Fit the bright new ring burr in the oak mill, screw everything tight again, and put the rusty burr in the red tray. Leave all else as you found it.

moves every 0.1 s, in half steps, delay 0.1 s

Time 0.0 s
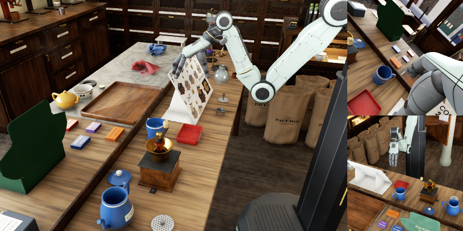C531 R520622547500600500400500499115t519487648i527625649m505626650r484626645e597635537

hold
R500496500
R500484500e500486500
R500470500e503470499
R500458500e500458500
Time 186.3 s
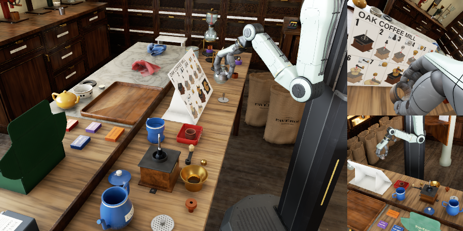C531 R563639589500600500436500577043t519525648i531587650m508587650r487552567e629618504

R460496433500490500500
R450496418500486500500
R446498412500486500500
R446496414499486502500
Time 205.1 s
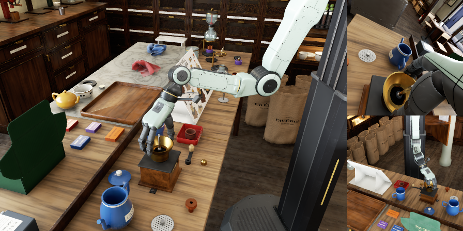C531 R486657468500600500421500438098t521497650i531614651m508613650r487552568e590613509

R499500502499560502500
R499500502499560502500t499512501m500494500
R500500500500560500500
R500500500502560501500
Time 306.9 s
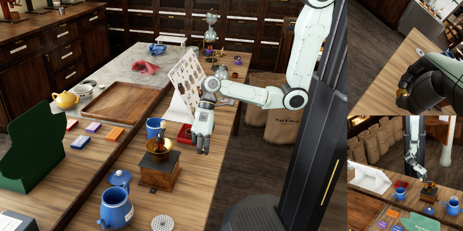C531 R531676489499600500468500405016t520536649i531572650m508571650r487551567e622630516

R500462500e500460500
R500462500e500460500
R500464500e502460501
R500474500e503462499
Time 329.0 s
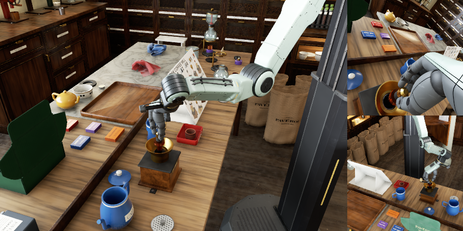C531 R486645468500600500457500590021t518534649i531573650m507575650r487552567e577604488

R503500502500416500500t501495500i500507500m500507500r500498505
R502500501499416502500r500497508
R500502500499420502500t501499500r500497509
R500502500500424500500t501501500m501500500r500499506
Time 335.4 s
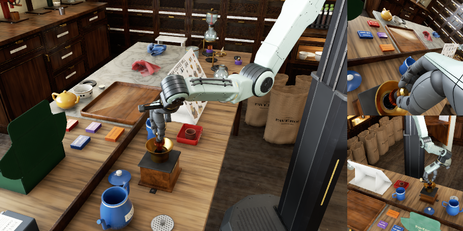C531 R486645468498600500474499597017t519537648i530572650m508573649r486552567e572600485

Rt504512497i499495498m499496498
Rt501505499i500498499m500498499
Rt499500500i500501500m500501500
R499500502499492497500t500499500
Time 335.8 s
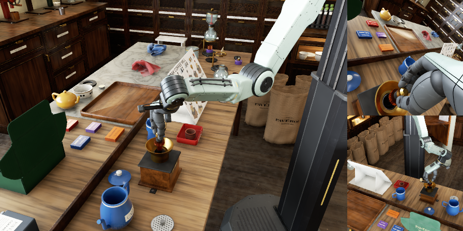C531 R486645468498600500474499597018t519536648i530573650m508573649r486552567e571600485

R500500500499464497500i500501500m500501500
R500502500501434498500t501500500i500501500m500501500
R502502501500420500500t500498500i500503500m500503500
R503500502500416500500t500495500i500507500m500507500r500499503
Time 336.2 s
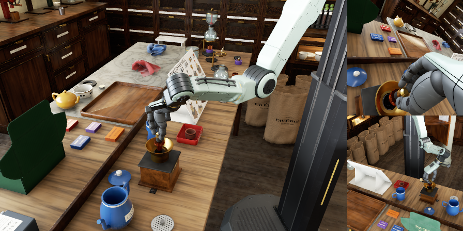C531 R486645468500600500443500582022t519534649i530574650m508575650r486552567e580607491

R502500501500416500500t500495499r501498507
R500502500500420500500t500498500m500504500r501497508
R500502500500424500500t500501500r501498508
R502502501499428502500r500499505
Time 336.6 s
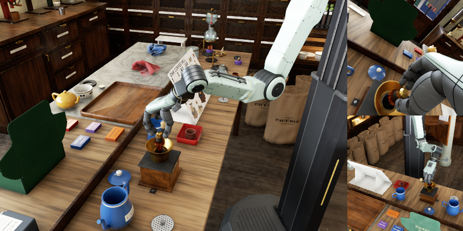C531 R486645468500600501406499535032t519530648i530581650m508581650r487549575e590613500

R502502501497432501500r500500504
R502502501498434499500
R500502500498434499500
R500502500498434499500
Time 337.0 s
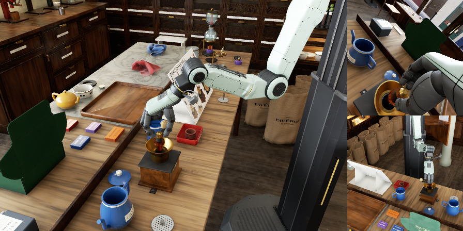C531 R486645468499600500401499483031t519531649i530581650m508581650r487548579e592614506

R500500500500434500500
R500500500500434500500
R500502500498432499500
R499500502499430497500
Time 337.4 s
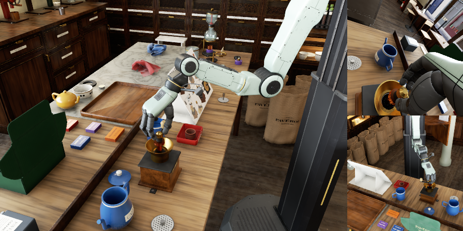C531 R486645468499600501422499438031t519531649i530581650m508581650r487548580e587612509

R499500502499426497500
R500500500499424497500
R500500500501422498500
R500500500501418498500
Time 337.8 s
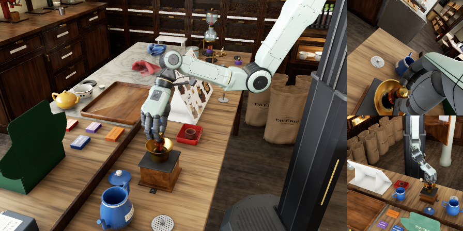C531 R486645468499600500467500406031t519531649i530581650m508581650r487548580e573606510

R500500500499414497500
R500500500499414497500
R500498500501416498500
R501498498501416498500
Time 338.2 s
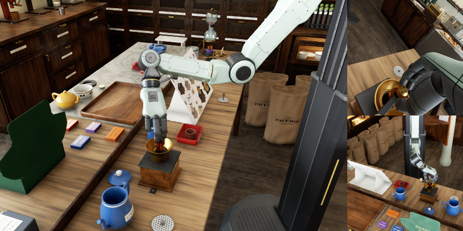C531 R486645468499600500530500405031t519531649i530581650m508581650r487548580e555594507

R501498498501430498500
R503496499501464498500
R502498501501490498500
hold
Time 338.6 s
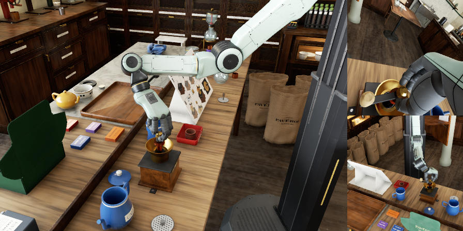C531 R486645468499600500565500424031t519531649i530581650m508581650r487548580e547586503

hold
Rt500502500i500498500m500498500
Rt500505500i500496500m500495500
hold
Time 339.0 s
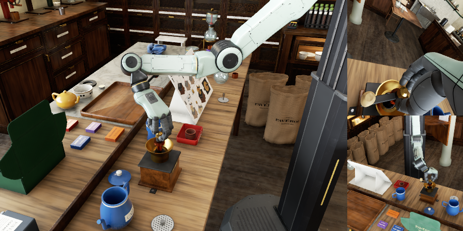C531 R486645468500600500565500424029t519532649i530580650m508580650r487548580e547585503

R500500500500502500500t500504500i500496500m500495500
Rt500504500i500496500m500495500
Rt500499500i500496500m500495500
Ri500496500m500501500
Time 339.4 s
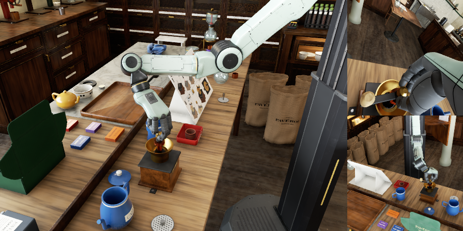C531 R486645468500600500565500424020t519536649i531575650m508575650r487548580e547585503

R500500500502502501500t501504499i500499500m500498499
Rt501511498i499497499m500496498r500500497
R499500502500506500500t501512497i499496498m500494498r500500496
R500500500498534499500
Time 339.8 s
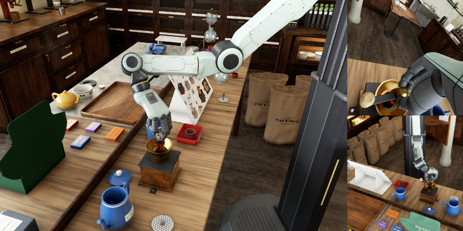C531 R486645468499600500564501423018t519537649i530574650m508574650r487548578e548586503

R500500500499566502500i499494498m499494498r500500496
R502500501499582502500t501511497
R502500501499584502500t501512497i499493498m499493497r500500497
R500500500498584499500t501514496i499493498r500501497
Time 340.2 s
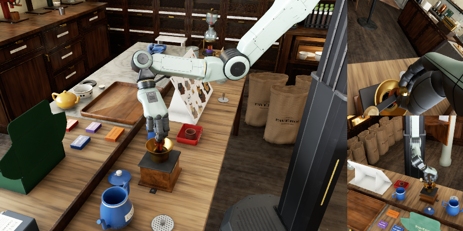C531 R486645468499600500519500402017t519538648i530574650m508574650r487549574e562600508

R500500500498586499500i499492498m500492497r500501497
R500500500499582502500r500501497
R501500498499578502500r500501497
R501500498499576502500
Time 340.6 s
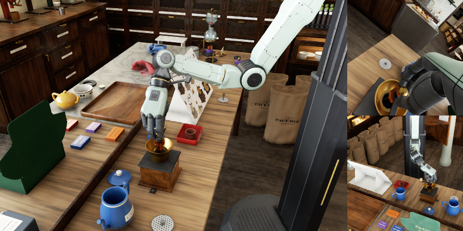C531 R486645468500600500458500409017t519538648i531574650m508573649r487550570e579609510

R500500500500572500500
R498500499500570500500t502515496i499493498r500502499
R498500499500568500500
R500500500500566500500
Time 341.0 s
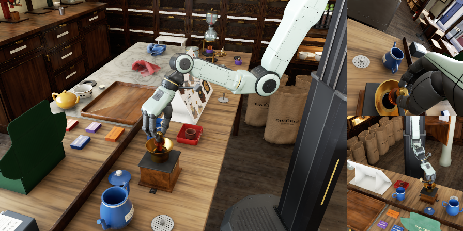C531 R486645468500600499416500445017t519537648i531573650m508573649r487551568e590613508

R498500499502566501500
R498500499502566501500
R498500499500566500500
R498500499500566500500
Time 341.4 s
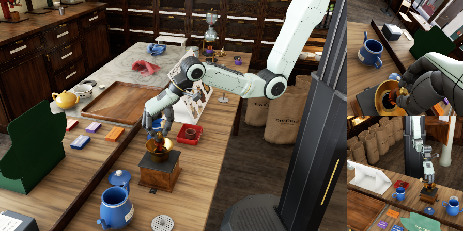C531 R486645468499600500400499492017t519537648i531573650m508573649r487552568e593614504

R498500499500566500500
R498500499500570500500
R498500499501576498500
R498500499501580498500
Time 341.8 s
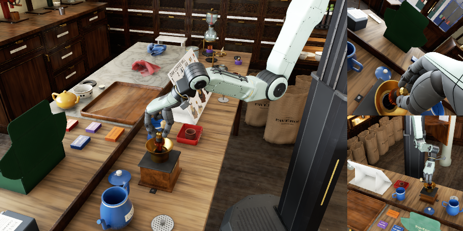C531 R486645468499600499410499543017t519537649i531573650m508572649r487552568e588611498

R498500499501582498500
R497500501501584498500
R497500501499586497500
R497500501499570497500
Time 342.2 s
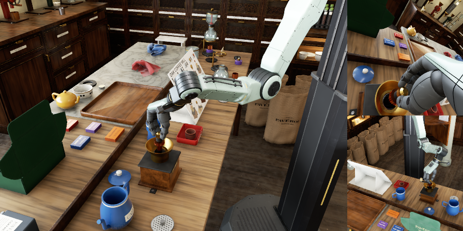C531 R486645468498600499452500588017t518537649i531572650m508572649r487552568e576603487

R497500501502536497500
hold
hold
hold
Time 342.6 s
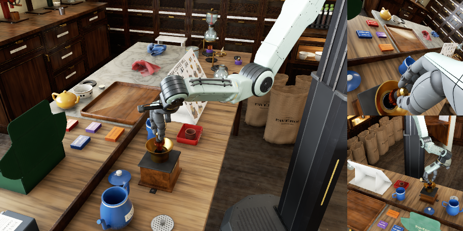C531 R486645468499600500474499597017t518537648i531572650m508573649r487552568e571600485

Rt502509498i499497499m500496499
Rt500501500i500499500m500499500
Rt500499500i500501500m500501500
R499500502498494499500
R500500500498464499500t500500499i500501500m500501500
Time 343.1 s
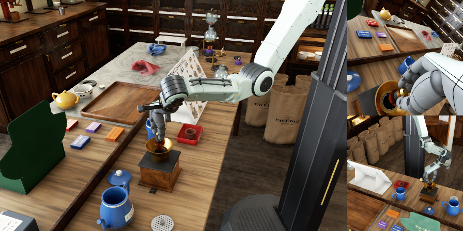C531 R486645468499600500473500596020t517534649i531573650m508574650r487552568e572600485

R500502500501434498500t501500500i500502500m500501500
R502502501503418499500t501496500i500505500m500505500
R503500502500416500500t501495500i500507500m500508500r500498505
R502500501500418500500t501495500r500497508
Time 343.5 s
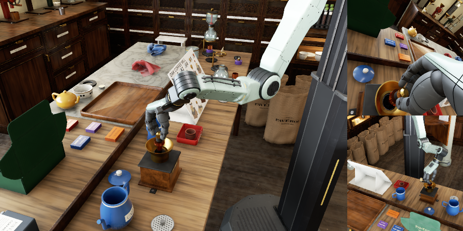C531 R486645468500600500426500567028t518531649i531578650m508578650r487552569e584609494

R500502500499420502500t501499500m500503500r500497508
R500502500499424502500t501501500r500499506
R502502501500428500500r500499504
R502500501500430500500r500500503
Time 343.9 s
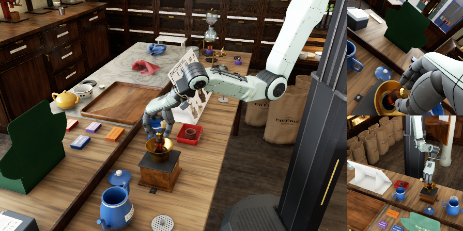C531 R486645468499600501401499515032t519530649i531581650m508582650r487549578e592613502

R500500500498432499500
R500502500498434499500t500501500r500500501
R500502500498434499500
R500502500498434499500
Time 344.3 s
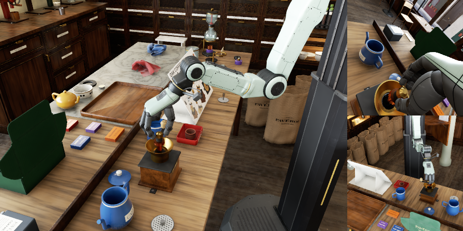C531 R486645468499600501406499465031t519531649i531581650m508582650r487548579e592614507

R500500500498434499500
R500500500498432499500
R499500502500430500500
R499502502500428500500
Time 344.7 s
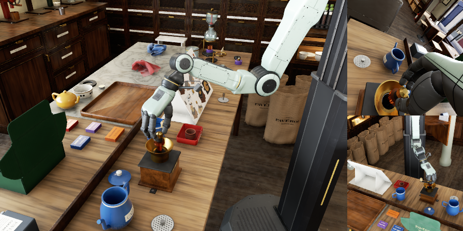C531 R486645468498600500436499423031t519531649i531581650m508582650r487548579e584611509

R500500500499424497500
R500500500499420497500
R500500500501418498500
R500498500501416498500
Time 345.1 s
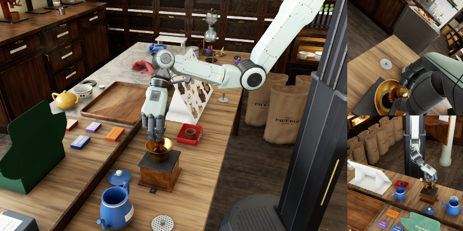C531 R486645468498600500490500400031t519531649i531581650m508582650r487548579e569604509

R500498500501414498500
R500498500501414498500
R501498498502416497500
R501498498502430497500
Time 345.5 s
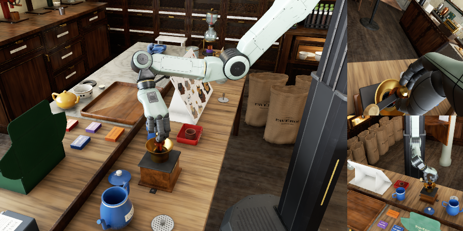C531 R486645468499600500558500418031t519531649i531581650m508582650r487548579e551590505

R501498498501464498500
R502498501500490500500
hold
hold
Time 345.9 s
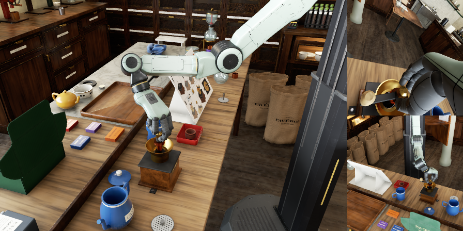C531 R486645468499600499566500425031t519531649i531581650m508582650r487548579e547586503

Rt500503500i500498500m500497500
Rt500505500i500496500m500495500
R498500499500502500500i500496500m500495500
Rt500504500i500496500m500495500
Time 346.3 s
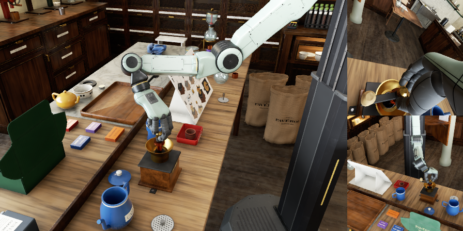C531 R486645468499600500565500424023t519535649i531577650m508577650r487548579e547586503

Rt500504500i500496500m500495500
R502500501500502500500t500499500i500496500m500495500
Rt500501500i499500500m500499500
R500500500t501507498i499498499m500497498r500500499
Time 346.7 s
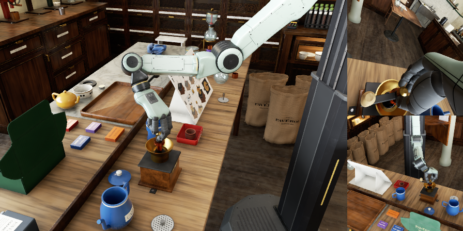C531 R486645468499600500564500423020t519535649i531575650m508574651r487548579e548586503

Rt502514496i499496498m500495497r500500496
R500500500500506500500t502517495i499494498m500493497
R500500500500536500500i499494498r500500496
R500500500500566500500i499493498r500500497
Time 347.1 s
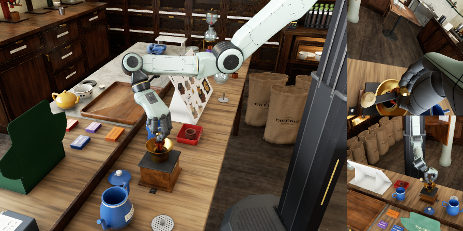C531 R486645468499600500549501413017t520538648i531575649m508573650r487548575e550589505

R502498501500580500500r500500497
R502500501498584499500t501514496r500500497
R501500498497586501500r500501497
R501500498499586502500
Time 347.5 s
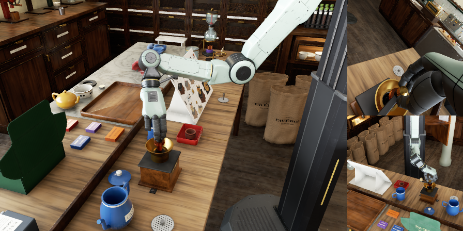C531 R486645468500600500495500400017t519538648i531575649m508573650r487549572e566602509

R501500498499582502500r500501497
R501500498499578502500
R499500497500576500500
R498500499500574500500r500501498
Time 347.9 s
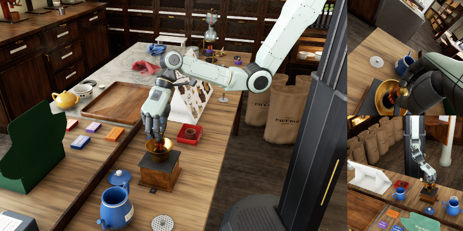C531 R486645468500600500434500425017t519537648i531574649m508573650r487550569e582611509

R498500499499570502500
R499500497501568503500
R498500499502566501500
R498500499500564500500
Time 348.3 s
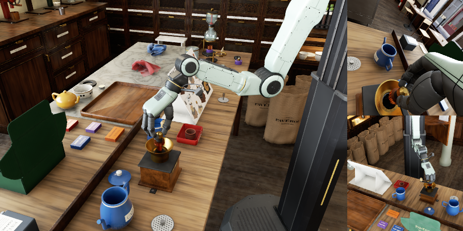C531 R486645468500600499408499462017t519537648i531574649m508573650r487551567e592614507

R498500499500566500500
R498500499502566501500
R497500498502566501500
R497500498501568498500
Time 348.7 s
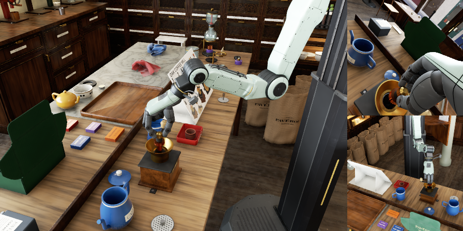C531 R487645468499600499401499511017t519537648i531574649m508573650r487551567e593614503

R496500500501572498500
R496500500503574499500t503515496r499501500
R497500501503578499500
R497500501501582498500
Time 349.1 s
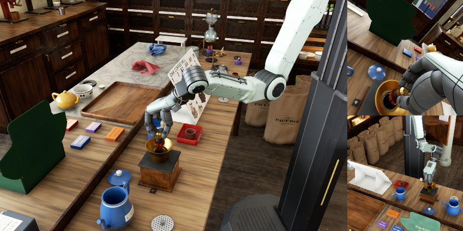C531 R487645468499600499421500562017t518537648i531574649m508573649r486551567e586610495

R497500501501586498500
R497500501501586498500
R497498501501570498500
R497498501502536497500
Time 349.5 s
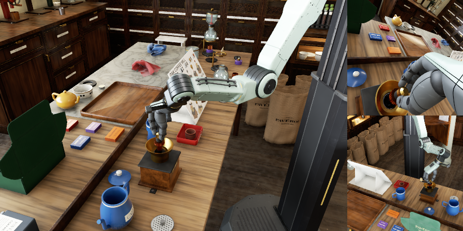C531 R486645468498600499470500595017t518537648i531574649m508573649r486552567e573601486

Rt505516496i499495499
hold
hold
Rt502509498i499497499m500497499
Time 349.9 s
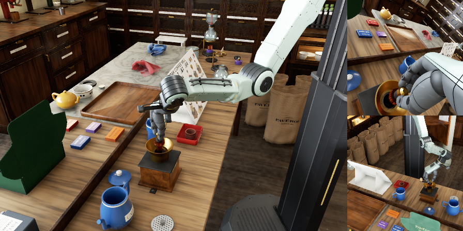C531 R486645468499600500474500597018t519537649i531574650m508573650r486552567e571600485

Rt499501500i500499500m500499500
Rt499499500i500500499m500501500
R499500502500492500500i500501500
R499500502500464500500t500500499m500502500
R500500500501434498500t500500499i500502500
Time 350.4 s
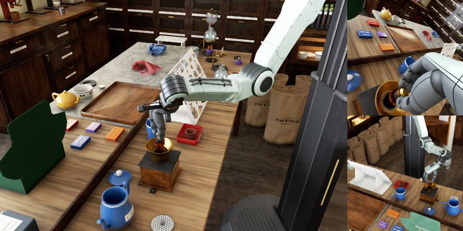C531 R486645468499600500469500595021t518534649i531575649m508574650r486552567e574602486

R502500501501420498500t500496500i500505500m500505500
R502500501500416500500t501496500m500506500r500498505
R501500503499416502500i500504500r500499506
R499502502501420503500t501499500r501499506
